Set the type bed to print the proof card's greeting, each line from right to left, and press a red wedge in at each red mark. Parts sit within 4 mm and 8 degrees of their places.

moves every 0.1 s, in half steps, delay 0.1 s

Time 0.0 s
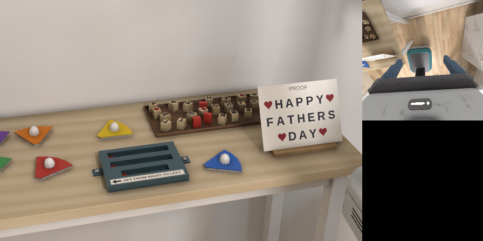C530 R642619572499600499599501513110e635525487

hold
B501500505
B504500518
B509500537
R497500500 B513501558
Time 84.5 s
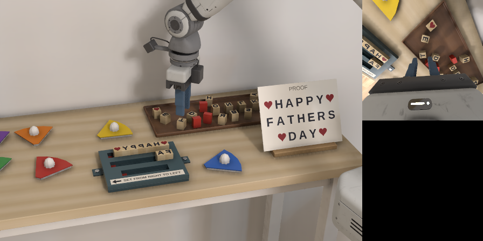C530 R501679561500600500536500593028e561561519

R500534500
R500534500
R500528500
R500514500
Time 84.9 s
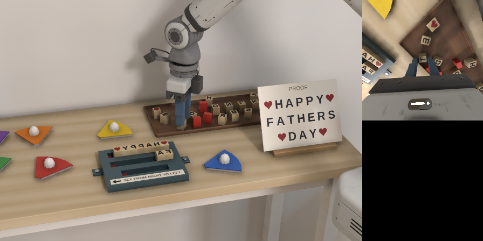C530 R501685561500600500536500593028e559565521

hold
R500500500
R500500500
R500500500500500500472
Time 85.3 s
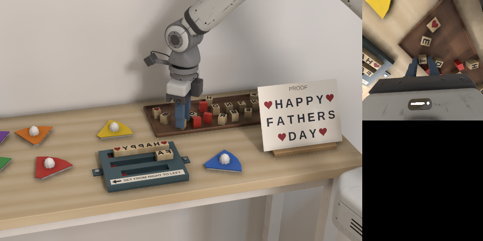C530 R501686561500600500536500593028e559565521

hold
hold
hold
hold
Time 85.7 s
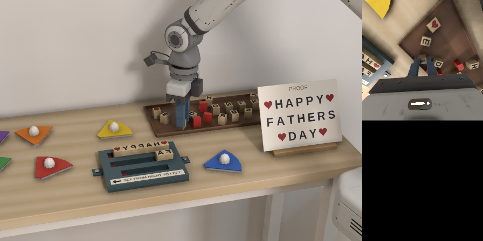C530 R501686561500600500536500593019e559565521

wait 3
R500486500
R500468500
R501450497500502500500
R500442496500508500500
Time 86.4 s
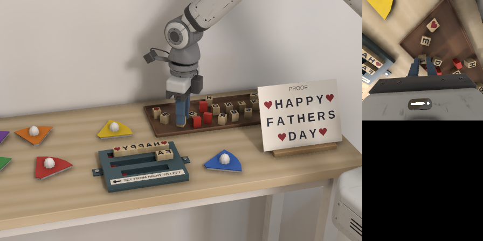C530 R501681561500600500536500593019e561561520

R494456485500526500500
R489478474500546500500
R482494460498570501500
R477498451498588501500
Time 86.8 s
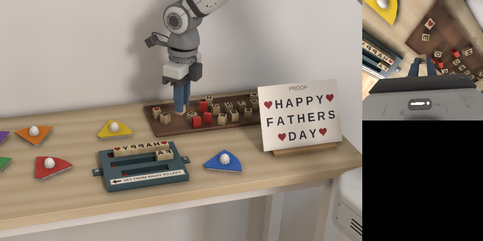C530 R499673556500600500565500576019e561558516

R476500445500596500500
R475500443501600502500
R476500445502600504500
R475498448505600504500
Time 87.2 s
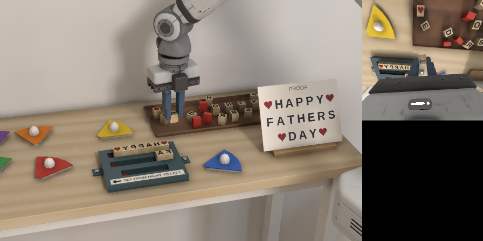C530 R493673544500600501599500512019e559557509

R475500448505602506500
R474500446506602508500
R474500446505600509500
R474498446505598509500
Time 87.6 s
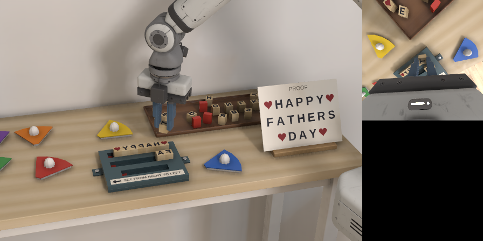C530 R488673533498600506586505449019e556556502

R476500449506594511500
R480502456504586512500
R485510467502564508500
R492516480500538504500
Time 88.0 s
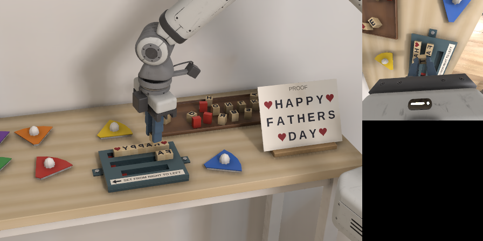C530 R484674523497599511536512407019e554556496

R495512491499518503500
hold
hold
R499516498500502500500
